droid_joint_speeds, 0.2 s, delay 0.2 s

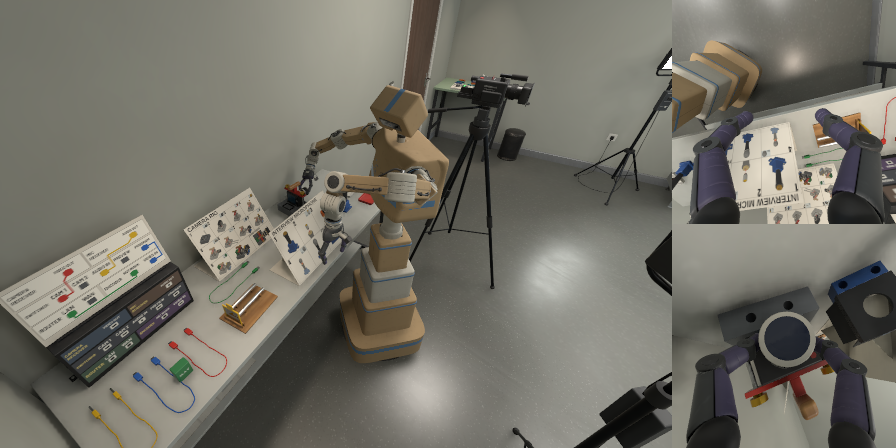R joints 53 54 -86 32 -42 61 -40, 424 -462 934, 39 68 -62, -59 70 40, 46, tips 0 -30 145, 0 33 146. L joints 135 43 -133 93 -80 30 -15, 398 395 1198, 0 0 -100, 83 55 0, 73, tips 0 45 146, 0 -45 147. Torso joints 651. Base. Camera 558 1231 2033, -15 -76 -63, -98 20 0

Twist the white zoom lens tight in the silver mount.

[0.00, 0.00, 0.00, 0.00, 0.00, 0.00, 0.00, 0.52, 0.000, -0.041, 0.001, 0.000, 0.034, 0.002, 0.00, 0.00, 0.00, 0.00, 0.00, 0.00, 0.00, 0.41, 0.000, 0.000, 0.000, 0.000, 0.000, 0.000, 0.000, 0.000, 0.000, 0.00]
